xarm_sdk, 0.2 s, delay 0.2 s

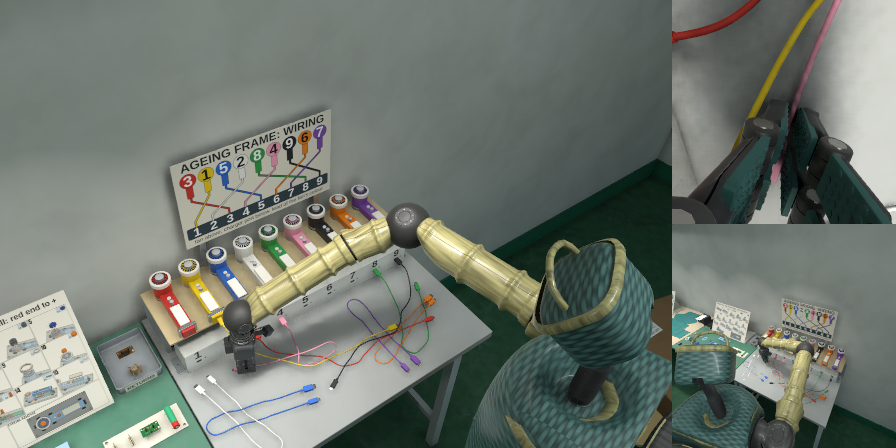R 807 164 21, 4 -2 -100, -81 58 -5, 8. Camera -10 711 1464, 49 -54 -68, -73 -69 2
arm.set_servo_cartesian([807.2, 163.8, 20.6, -177.3, 0.5, -125.7])
arm.set_gripper_position(60)

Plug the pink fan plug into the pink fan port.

arm.set_servo_cartesian([800.3, 164.9, 44.1, -176.9, 0.2, -127.7])
arm.set_gripper_position(0)
